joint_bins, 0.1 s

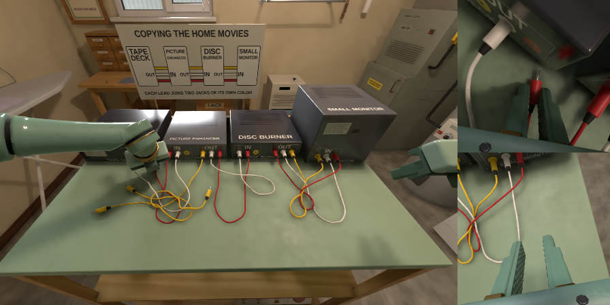R joints 135 90 -109 134 113 -99 74, 427 -378 174, 45 -1 -89, 0 -100 1, 22. L joints 109 39 -118 96 -136 79 -109, 599 260 16, 38 21 -90, 46 -89 -1, 12. Torso joints 271. Base. Head 0 41. Camera 178 0 453, 75 0 -66, 0 -100 0

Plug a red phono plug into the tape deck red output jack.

128 128 128 128 128 128 128 52 129 128 128 129 129 129 127 0 128 128 128 128 128 128
